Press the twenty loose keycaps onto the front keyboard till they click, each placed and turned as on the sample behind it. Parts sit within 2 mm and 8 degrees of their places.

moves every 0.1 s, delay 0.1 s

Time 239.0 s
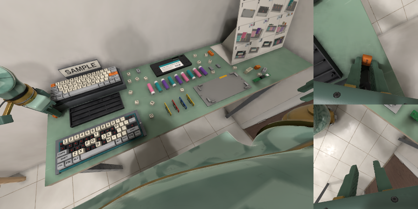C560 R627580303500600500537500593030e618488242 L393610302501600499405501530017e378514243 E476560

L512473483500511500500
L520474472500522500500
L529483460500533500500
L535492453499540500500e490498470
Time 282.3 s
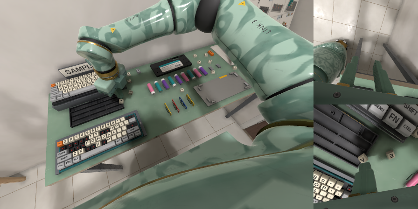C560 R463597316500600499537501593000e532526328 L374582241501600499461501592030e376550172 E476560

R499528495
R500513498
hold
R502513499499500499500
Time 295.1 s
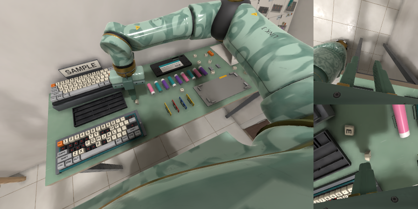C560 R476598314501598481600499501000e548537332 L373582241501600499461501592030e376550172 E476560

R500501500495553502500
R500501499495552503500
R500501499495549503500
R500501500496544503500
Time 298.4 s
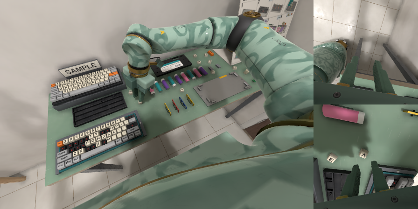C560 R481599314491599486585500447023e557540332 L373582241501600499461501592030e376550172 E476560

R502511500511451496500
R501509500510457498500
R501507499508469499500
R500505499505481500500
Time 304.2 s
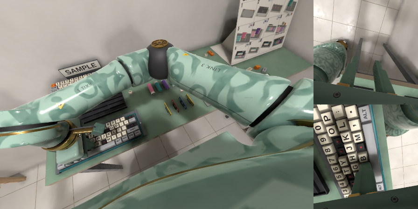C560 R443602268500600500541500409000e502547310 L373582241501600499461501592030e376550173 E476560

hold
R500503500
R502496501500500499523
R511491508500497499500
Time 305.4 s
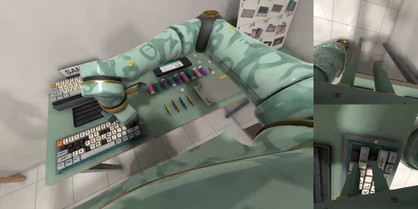C560 R477598292499600500578500438023e539539330 L373582241501600499461501592030e376550172 E476560

R550500538500477499500
R550499538501478499500
R551500537501478499500
R551500537500478499500
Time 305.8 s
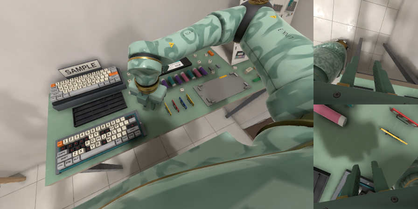C560 R495598306499600500592500462023e559535332 L373582241501600499461501592030e376550172 E476560

R551500538500478499500
R551499538500478499500
R549500537501478499500
R545504534501479499500
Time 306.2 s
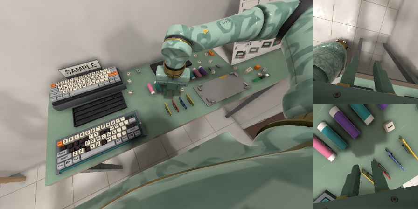C560 R516598321500600499600500492023e585531326 L373582241501600499461501592030e376550172 E476560

R539509529500481499500
R527513520500487499500
R515515512501492500500
R507511505
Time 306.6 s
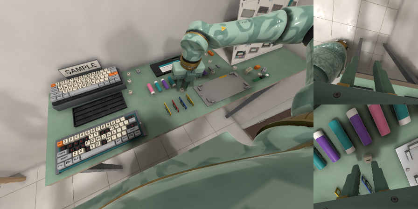C560 R530602331500600499599500516023e599531319 L373582241501600499461501592030e376550172 E476560

hold
hold
hold
hold
hold
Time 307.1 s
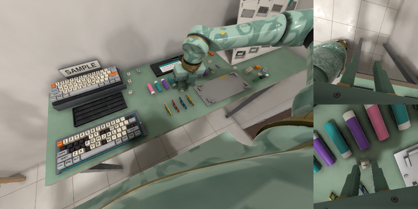C560 R531604331500600499598500517023e600532318 L373582241501600499461501592030e376550172 E476560

R499499500
hold
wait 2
R501508496
R501515493
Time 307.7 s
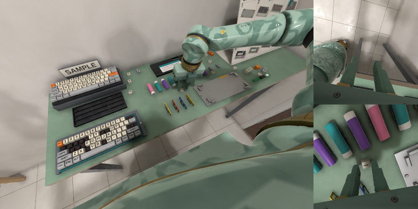C560 R531604332500600500598500517023e600533318 L373582241501600499461501592030e376550172 E476560

R501514494e496502502
R500507498e496498502
Re500500500
hold
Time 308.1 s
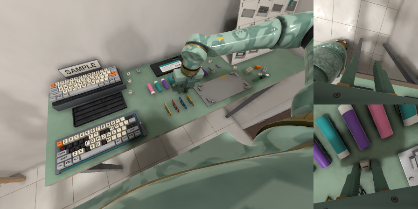C560 R531609330500600500598500517023e599533319 L374582241501600499461501592030e376550172 E476560

hold
hold
R500500500500500500491
hold
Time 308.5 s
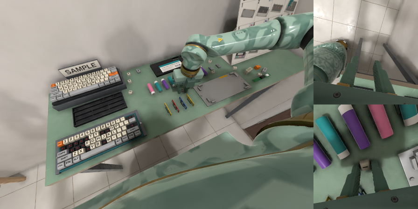C560 R531609330500600499598500517023e599533319 L373582241501600499461501592030e376550172 E476560

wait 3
R500500500500500500495
hold
hold
R499490499
R495480496500501500500
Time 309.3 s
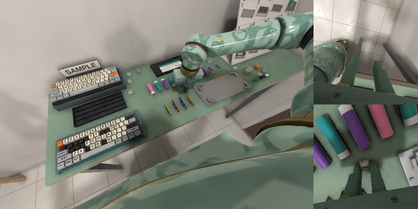C560 R531608330500600499598500517017e599533319 L373582241501600499461501592030e376550172 E476560

R483473489500507500500
R470474481499514500500
R457483473499520500500
R448493467500525500500
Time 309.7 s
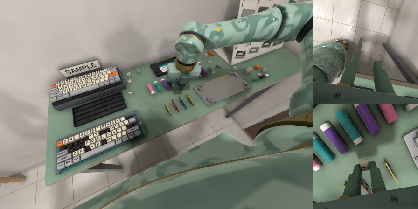C560 R522599325500600499600500504017e595530321 L373582241501600499461501592030e376550172 E476560

R444498464500527500500e439506522
R444499464500528501500e435508517
R444500464500527501500
R445500464499527501500
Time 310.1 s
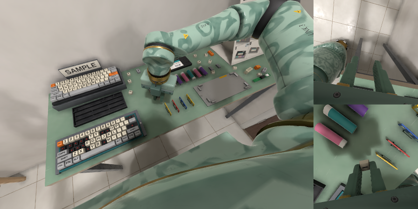C560 R499598310501600500594499466017e571532330 L374582241501600499461501592030e376550172 E476560

R444499464499528501500
R444500465500528501500
R444500464500528501500
R445500465500527501500
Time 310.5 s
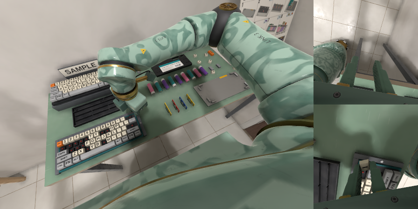C560 R473598294501600499570499428017e536539329 L374582241501600499461501592030e376550172 E476560

R449501468500526501500
R455502471500523501500
R466503479500517501500
R477504486500510501500
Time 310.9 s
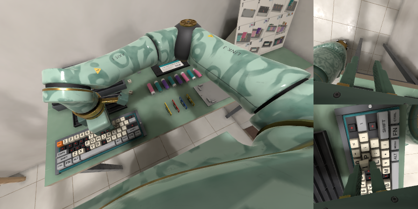C560 R455598282501600499544499410017e516543320 L374582241501600499461501592030e376550172 E476560

R488503494
hold
R500500500
hold
R500501500
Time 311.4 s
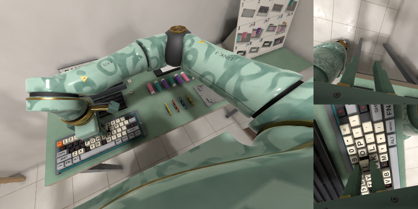C560 R451599281500600499540499409017e513544318 L374582241501600499461501592030e376550172 E476560

R500503500500501500500
R501505500
R501505500
R501504500500500500510
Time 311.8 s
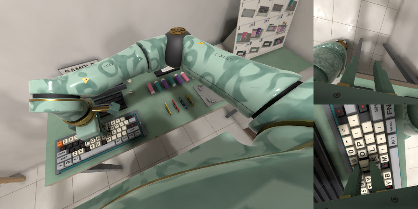C560 R451601281501600499540499408017e513545318 L374582241501600499461501592030e376550172 E476560

R500502500501500500505
hold
R500500500500500500500
R501499500
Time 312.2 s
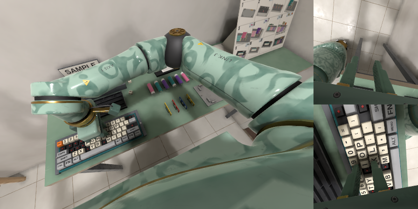C560 R451601281501600500540500408022e513545318 L374582241501600499461501592030e376550172 E476560

R503496501
R505493502500500500478
R504495502
R502500500
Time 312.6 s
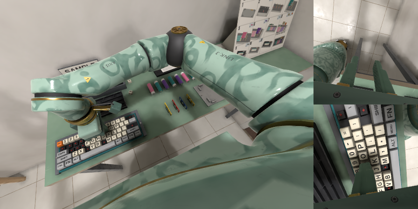C560 R453600282501600500540499408000e514544319 L374582241501600499461501592030e376550172 E476560

R501503499
R500505500
R500508500
R500511500
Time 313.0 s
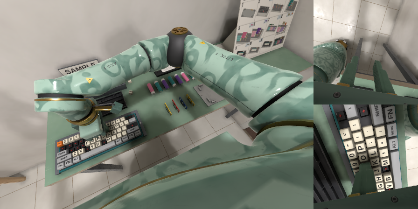C560 R453601282501600500540499408000e514545319 L374582241501600499461501592030e376550172 E476560

hold
R501510499
hold
hold
R501503500
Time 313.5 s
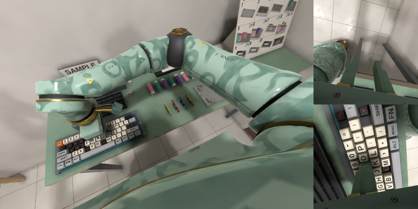C560 R453602282500600500540500408000e514545319 L373582241501600499461501592030e376550173 E476560

R502496501500499499523
R512491509500495500500
R524488519500490500500
R538491530500483500500
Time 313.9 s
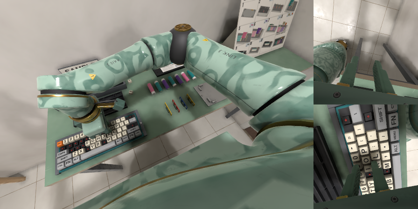C560 R456599284501600500544500410023e516544320 L374582241501600499461501592030e376550172 E476560

R546495539500477500500
R551499543500474500500
R552500543500472499500
R553500543500471499500
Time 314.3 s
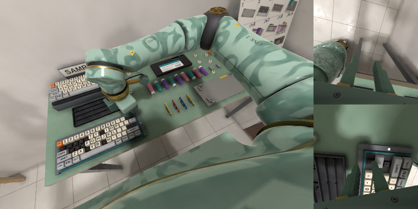C560 R475598300500600500571500429023e537539329 L374582241501600499461501592030e376550172 E476560

R553499543500471499500
R553499544500472499500
R552499544500472499500
R552500543501472500500
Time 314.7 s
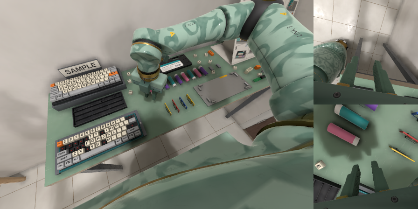C560 R497598317500600499593500463023e564533331 L374582241501600499461501592030e376550172 E476560

R553500543501471500500
R553499543501471499500
R553499544500471499500
R552499544500472499500
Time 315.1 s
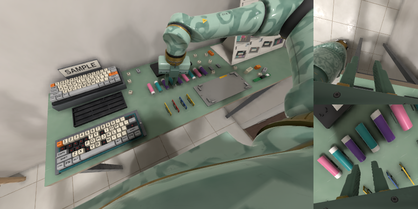C560 R518598335499600499600501504023e587530325 L374582241501600499461501592030e376550172 E476560

R552500543501472499500e531493482
R553500543501472499500
R553499543500472499500
R552499543500472499500
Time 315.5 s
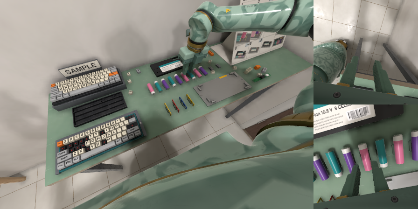C560 R543598354500600499588501548023e602528317 L373582241501600499461501592030e376550173 E476560

R553500544501471500500
R553499544501471500500
R552500542501472499500
R547503539501474499500
